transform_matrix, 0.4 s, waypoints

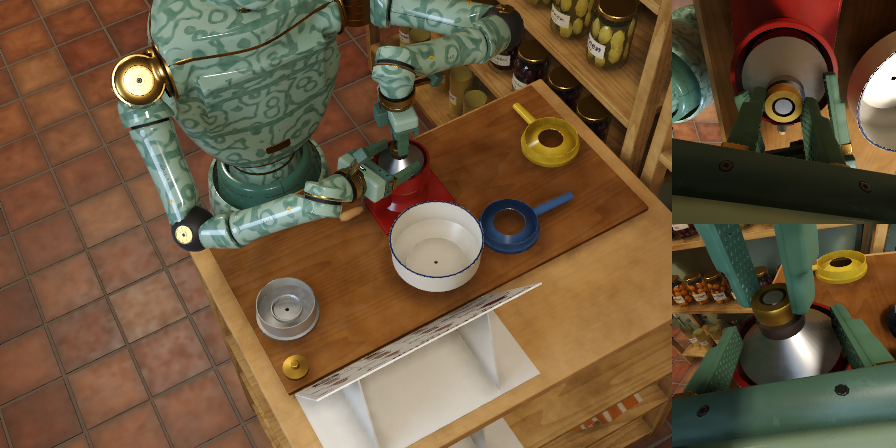R 415 174 147, -28 93 -24, 96 29 3, 80. L 413 179 186, 0 1 -100, 98 -18 0, 33. Base. Camera 1457 -351 1533, -56 20 -81, 44 89 -8
right matrix: -0.095 0.956 -0.279 0.415 0.218 0.294 0.931 0.174 0.971 0.027 -0.236 0.147; gripper: 0.080
left matrix: 0.176 0.984 0.002 0.413 0.984 -0.176 0.011 0.179 0.011 0.000 -1.000 0.186; gripper: 0.033
base: 0.000 0.000 0.000

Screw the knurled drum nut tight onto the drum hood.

right matrix: -0.084 0.955 -0.285 0.415 0.251 0.297 0.921 0.174 0.964 0.006 -0.264 0.136; gripper: 0.078
left matrix: 0.699 0.715 0.004 0.413 0.715 -0.699 0.002 0.177 0.004 0.001 -1.000 0.185; gripper: 0.044
